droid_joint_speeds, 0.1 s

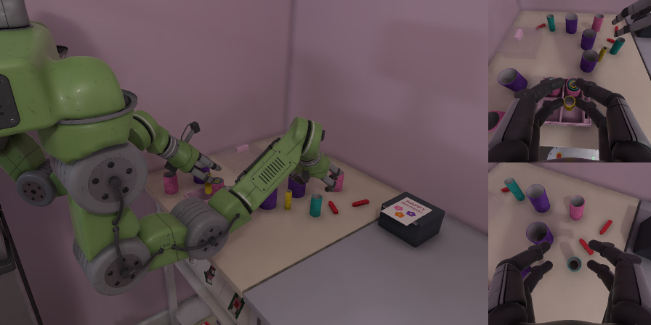R joints -3 -3 72 50 46 -99 100, 669 -100 113, 56 29 -77, 45 -89 -1, 57, tips 18 -36 146, 18 37 147, -18 37 147, -18 -37 146. L joints -41 -61 80 108 3 -107 156, 424 69 141, 74 3 -67, 3 -100 -1, 15, tips 18 15 147, 18 -16 147, -18 -16 147, -18 16 147. Torso joints 578. Base. Camera -31 -724 654, 51 72 -47, 81 -58 1

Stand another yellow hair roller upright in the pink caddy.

[0.01, 0.00, -0.07, -0.01, -0.07, 0.12, -0.04, 0.54, 0.000, 0.000, 0.000, 0.000, 0.000, 0.000, 0.000, 0.000, 0.000, 0.000, 0.000, 0.000, -0.05, 0.01, -0.10, -0.04, -0.07, 0.14, 0.01, 0.88, 0.000, 0.000, 0.000, 0.000, 0.000, 0.000, 0.000, 0.000, 0.000, 0.000, 0.000, 0.000, 0.000, 0.000, 0.000, 0.00]
